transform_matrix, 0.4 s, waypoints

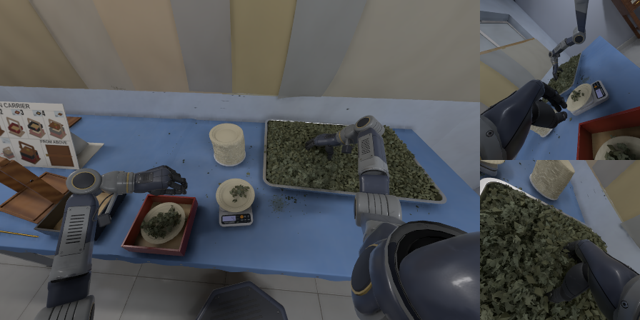R 575 -481 820, 4 -5 -100, 76 65 0, 82, tips 15 -1 124, 21 95 125, 4 95 125, -12 96 122, -28 95 107. L 454 112 901, 15 -49 -86, 1 87 -50, 4, tips 15 -37 125, 23 -56 126, 6 -56 125, -10 -40 66, -22 -39 60. Base. Head -12 47. Camera 111 -17 1383, 67 -14 -73, -21 -98 0
right matrix: -0.644 0.764 0.043 0.575 0.762 0.646 -0.053 -0.481 -0.069 -0.001 -0.998 0.820; gripper: 0.082; thumb: 0.015 -0.001 0.124; index: 0.021 0.095 0.125; middle: 0.004 0.095 0.125; ring: -0.012 0.096 0.122; little: -0.028 0.095 0.107
left matrix: -0.988 0.014 0.155 0.454 -0.065 0.867 -0.494 0.112 -0.141 -0.498 -0.856 0.901; gripper: 0.004; thumb: 0.015 -0.037 0.125; index: 0.023 -0.056 0.126; middle: 0.006 -0.056 0.125; ring: -0.010 -0.040 0.066; little: -0.022 -0.039 0.060
base: 0.000 0.000 0.000
head: -0.209 0.819

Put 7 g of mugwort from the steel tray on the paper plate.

right matrix: -0.644 0.764 0.044 0.575 0.762 0.645 -0.055 -0.482 -0.070 -0.002 -0.998 0.816; thumb: 0.016 -0.001 0.125; little: -0.028 0.096 0.106
left matrix: -0.988 0.014 0.155 0.454 -0.065 0.867 -0.495 0.111 -0.141 -0.499 -0.855 0.901; thumb: 0.015 -0.038 0.125; ring: -0.010 -0.039 0.066; little: -0.021 -0.039 0.060
